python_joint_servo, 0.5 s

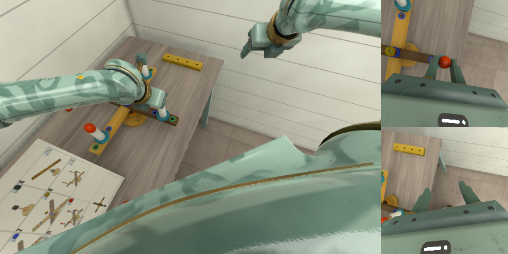R joints 79 83 -76 134 90 -98 -77, 413 -380 317, 47 -17 -86, -35 -94 -1, 68. L joints 83 17 -99 106 74 -73 -106, 444 -53 212, 35 -34 -87, -70 -71 0, 28. Torso joints 420. Base. Camera 100 -26 638, 43 -18 -89, -39 -92 0
right.servo_j([1.383, 1.452, -1.321, 2.338, 1.568, -1.703, -1.350])
right.gripper.move(0.068)
left.servo_j([1.456, 0.292, -1.722, 1.846, 1.288, -1.283, -1.850])
left.gripper.move(0.028)
torso.move(0.420)
base.move(0.000, 0.000, 0.000)

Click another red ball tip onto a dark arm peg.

right.servo_j([1.383, 1.453, -1.321, 2.338, 1.567, -1.702, -1.351])
left.servo_j([1.421, 0.270, -1.748, 1.827, 1.219, -1.286, -1.826])
left.gripper.move(0.000)
